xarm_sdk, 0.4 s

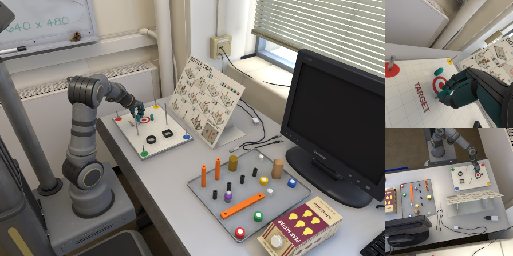R 383 327 792, 0 0 -100, 91 40 0, 10, tips 13 28 105, 20 50 105, 6 50 105. Base. Camera 16 -747 1541, 43 68 -60, 84 -54 -1
arm.set_servo_cartesian([383.2, 327.2, 792.0, 179.9, 0.1, 113.8])
arm.set_gripper_position(103)
arm.move_thumb(12.7, 27.9, 104.5)
arm.move_index(19.8, 50.1, 105.2)
arm.move_middle(5.7, 50.3, 105.3)
base.move(0.0, 0.0, 0.0)

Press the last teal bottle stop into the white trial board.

arm.set_servo_cartesian([383.2, 327.1, 792.0, 179.9, 0.1, 113.8])
arm.set_gripper_position(0)
arm.move_thumb(13.6, 36.3, 102.3)
arm.move_index(19.1, 46.0, 104.0)
arm.move_middle(4.7, 46.5, 104.2)
base.move(0.2, 0.0, 0.0)
